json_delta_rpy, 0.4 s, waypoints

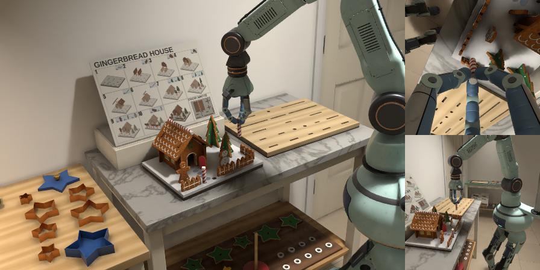R 419 -46 1042, -2 -2 -100, 79 -61 0, 7, tips 0 -10 146, 10 6 146, -10 6 147. Camera 101 1226 1628, 30 -85 -44, -95 -31 -5

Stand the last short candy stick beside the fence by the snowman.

{"arm": {"position": {"x": 49.7, "y": 98.7, "z": -41.7}, "rotation": {"roll": 0.6, "pitch": -1.0, "yaw": 1.3}, "grip": 0.00, "thumb": {"thumb_x": 0.0, "thumb_y": 10.0, "thumb_z": -5.2}, "index": {"index_x": -13.3, "index_y": -8.4, "index_z": -8.2}, "middle": {"middle_x": 14.0, "middle_y": -7.5, "middle_z": -8.2}}}
